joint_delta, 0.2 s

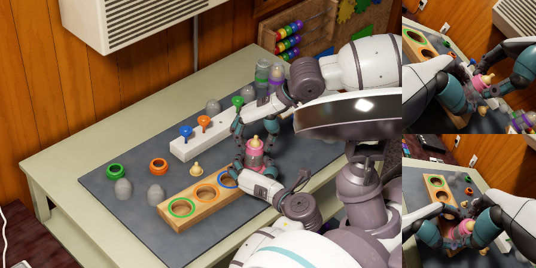R joints 139 74 -122 124 77 -40 16, 625 -280 126, -1 0 -100, 79 61 -1, 43, tips 22 25 153, 30 88 155, 6 88 154. L joints 58 5 -75 106 -47 -80 153, 622 -277 72, 70 -68 -23, -69 -72 0, 45, tips 21 -25 153, 29 -90 155, 6 -90 155. Torso joints 388. Base. Camera -217 691 1269, 56 -51 -66, -67 -74 1

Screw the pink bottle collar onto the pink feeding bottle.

R425507581540328424764485t503534491i499478494m501488496 L500500500501501499501485t504468492i500522494m500512497 B500500500
